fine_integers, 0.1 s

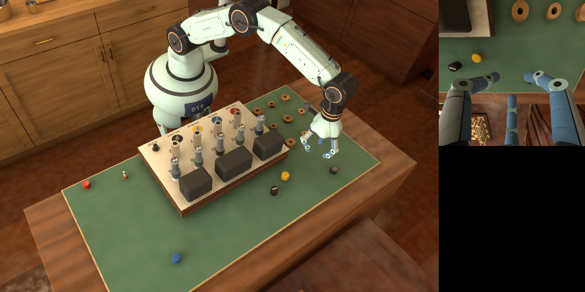R 611 117 128, 1 -1 -100, 50 86 0, 48, tips 0 -32 146, 28 16 147, -28 16 147. Base. Camera 1014 -583 999, -52 38 -77, 57 82 3
61129,11714,12811,8150,30185,-99,4849,0,-3229,14624,2768,1637,14666,-2780,1643,14657,0,0,0

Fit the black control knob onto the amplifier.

64155,15079,10111,8091,30043,92,4841,0,-3164,14633,2754,1638,14671,-2766,1647,14663,-12,0,1
